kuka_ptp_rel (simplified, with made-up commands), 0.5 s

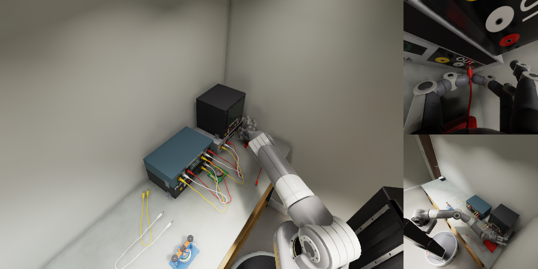R joints 64 86 -36 59 147 37 -99, 233 -907 45, 29 -85 -44, -45 -53 72, 4, tips 0 -15 158, 30 94 176, 0 12 162, -30 94 176. Torso joints 821. Base. Camera 378 272 1017, 11 -74 -67, -99 -14 -1

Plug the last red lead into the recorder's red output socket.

PTP_REL {A1 -0.85, A2 -0.54, A3 -0.43, A4 1.53, A5 3.29, A6 -2.24, A7 -0.26}
GRIP(14.1)
SET_thumb({thumb_x 0.0, thumb_y -24.0, thumb_z 12.1})
SET_index({index_x 0.0, index_y 3.7, index_z -1.3})
SET_middle({middle_x 0.0, middle_y 36.1, middle_z 22.7})
SET_ring({ring_x 0.0, ring_y 3.7, ring_z -1.5})
SET_base({forward 0.3, left 0.0, turn_left 0.11})
